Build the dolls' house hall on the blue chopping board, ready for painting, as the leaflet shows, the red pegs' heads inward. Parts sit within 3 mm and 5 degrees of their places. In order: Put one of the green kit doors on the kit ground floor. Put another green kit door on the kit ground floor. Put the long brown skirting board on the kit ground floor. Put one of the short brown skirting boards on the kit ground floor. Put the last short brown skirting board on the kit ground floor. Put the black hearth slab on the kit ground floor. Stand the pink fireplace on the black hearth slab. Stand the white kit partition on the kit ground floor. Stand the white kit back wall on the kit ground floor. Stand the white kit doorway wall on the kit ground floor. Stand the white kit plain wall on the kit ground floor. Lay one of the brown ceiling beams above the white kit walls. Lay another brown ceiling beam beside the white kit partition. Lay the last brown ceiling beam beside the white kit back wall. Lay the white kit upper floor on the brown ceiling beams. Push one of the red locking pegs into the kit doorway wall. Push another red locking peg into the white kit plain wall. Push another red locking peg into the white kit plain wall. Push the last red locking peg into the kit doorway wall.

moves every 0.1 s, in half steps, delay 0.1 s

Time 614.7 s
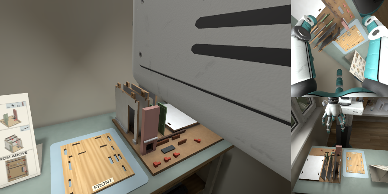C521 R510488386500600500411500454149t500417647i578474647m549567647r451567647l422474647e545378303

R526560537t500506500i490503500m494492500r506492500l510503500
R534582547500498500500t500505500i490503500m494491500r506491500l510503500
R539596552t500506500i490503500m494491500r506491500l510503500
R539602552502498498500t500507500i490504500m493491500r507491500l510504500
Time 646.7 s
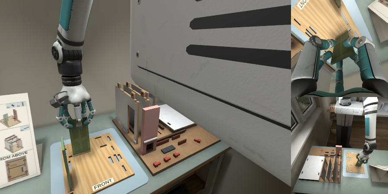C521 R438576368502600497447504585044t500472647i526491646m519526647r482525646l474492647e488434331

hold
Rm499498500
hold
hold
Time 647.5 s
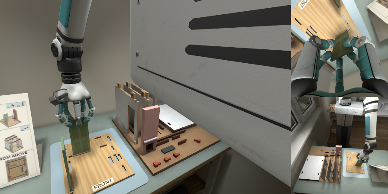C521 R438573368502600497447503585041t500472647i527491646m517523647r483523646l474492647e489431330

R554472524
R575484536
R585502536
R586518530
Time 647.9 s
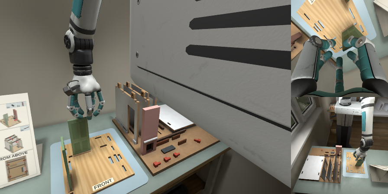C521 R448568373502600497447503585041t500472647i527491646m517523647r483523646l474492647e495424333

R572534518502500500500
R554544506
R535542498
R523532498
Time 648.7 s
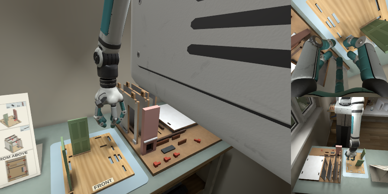C521 R466579378502600498447503585041t500472647i527491646m517523647r483523646l474492647e500428341

Rt500504500i494502500m498497500r502497500l493498499
Ri492503499
Ri487505494m498497500l492497500
Ri487505493l494498501
Ri487504493
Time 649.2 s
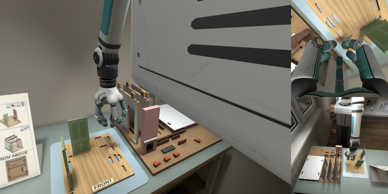C521 R466579378502600498447503585034t500476647i519494645m515520647r485520646l468490646e500428341

Ri488504492
Ri488504491
Ri489503491
Ri489503490
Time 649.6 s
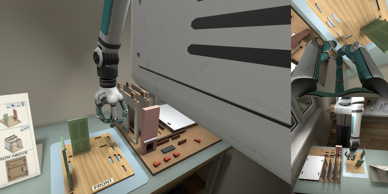C521 R466579378502600498447503585033t500476647i503499635m514520647r485520646l464488647e500428341

Ri490503490
Ri491503489
Ri491503489
Ri492503488
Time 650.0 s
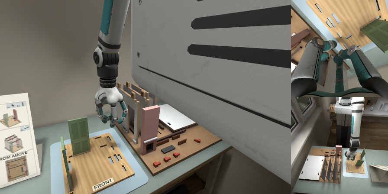C521 R466579378502600498447503585033t500476647i491503623m514520647r485520646l464488647e500428341

Ri493503488
Ri493502488
Ri496501490
Ri498501492
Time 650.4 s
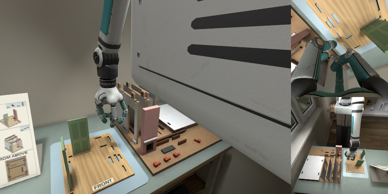C521 R466579378502600498447503585033t500476647i480506607m514520647r485520646l464488647e500428341

Rt500506500i499500494m498497500r503496500l508503500
Ri500500494l506502501
Ri500500495m498497500r502497500l513504495
Ri501500495l514504495
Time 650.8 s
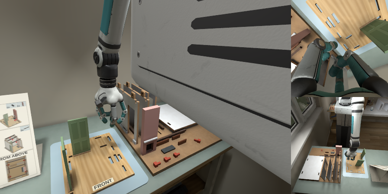C521 R466579378502600498447503585025t500481647i479507598m513517647r488517647l469490647e500428341

Ri501500496l513504494
Rl513504493
Rl512504493
Rl512504492
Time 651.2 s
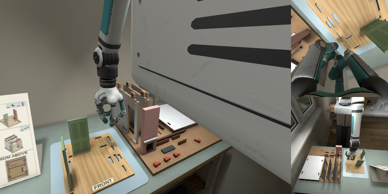C521 R466579378502600498447503585023t500482647i480507594m512516647r488517646l484495640e500428341

Rl511504491
Rl511503491
Rl509503493
Rl508503494
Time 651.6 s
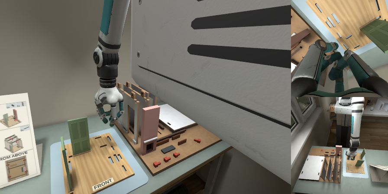C521 R466579378502600498447503585023t500482647i480507593m512516647r488517646l498500630e500428341

Rl508503494
R504496499l508502494
R504482499l508502493
R504462499l507502493
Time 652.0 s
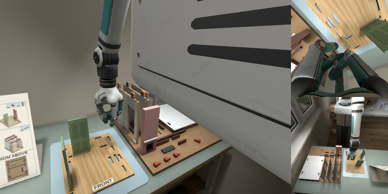C521 R466579377502600498447503585023t500482647i480507593m512516647r488517646l508503623e500428341

R514438501l507502493
R532420502l505502495
R562414504
R593420503
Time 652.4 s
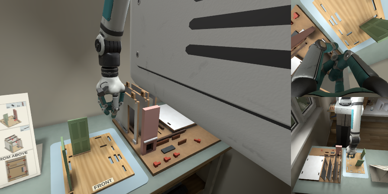C521 R469567378501600498447502585023t500482647i480507592m512516647r488517646l513504619e505418338

R615436505500500500500
R628452510
R633468519500500500500
R633480529t500501499
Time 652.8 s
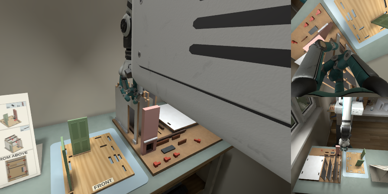C521 R492553380501600498447502585023t500482647i480507592m512516647r488517646l514504619e520403336

R624500544502500500500
R613520560
R597546567
R579566568
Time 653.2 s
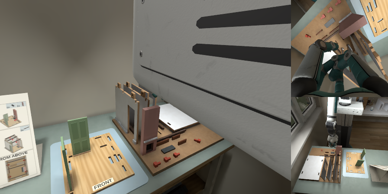C521 R521554391500600499447501585023t500483646i480507592m512516647r488517646l514504619e537404345

R554590551502498500500
R531608530t500501500
R514624511502500498500t500501499
R504632503
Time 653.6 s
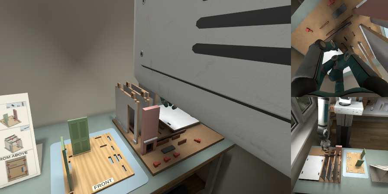C521 R531571401499600499446501584023t500483646i480507592m512516647r488517646l514504619e541418355

R498624498
R498606498
R500578498
R500550498
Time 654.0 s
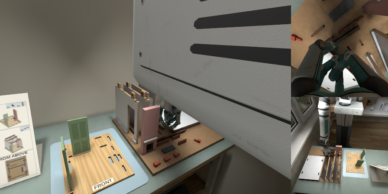C521 R531600401500600499447501585022t500484645i480507592m512516647r488516646l514504619e539444365

R500524498
Rt500501500
hold
R500498498
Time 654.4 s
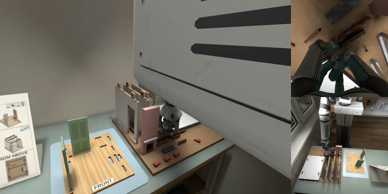C521 R531605401500600500447500585021t500485645i480507592m512516647r488516646l514504619e538447366

R500500498
R499508496
R499518494
R499522496
R500522498
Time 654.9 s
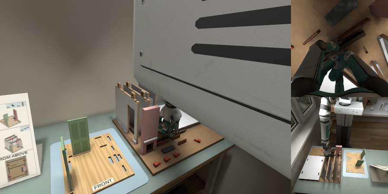C521 R531608400500600500447500585021t500485645i480507592m512516647r488516646l514504619e538450366

R500514498
hold
hold
hold
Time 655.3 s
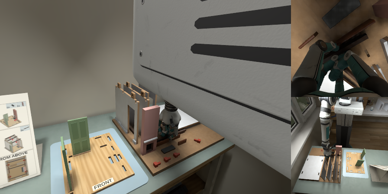C521 R531610400500600500447500585021t500485645i480507592m512516647r488516646l514504619e538452367

Rt500506500m496495500r504495500
hold
Rm496495500r504495500
Rm496495499r504495499
Rt500506496m496494500r503494500
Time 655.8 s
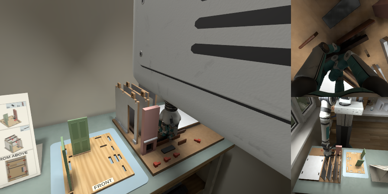C521 R531610400500600500447500585011t500489646i480507592m508512648r492512647l514504619e538452367

Rm497494499r503494499
Rt500506495m497493498r503493499
Rm496491496r504491497
Rt500504497r504491496
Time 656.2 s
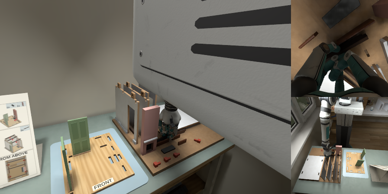C521 R531610401500600500447500585009t500489644i480507592m507511649r493511649l514504619e538451367

Rt500503497
hold
hold
R502488498
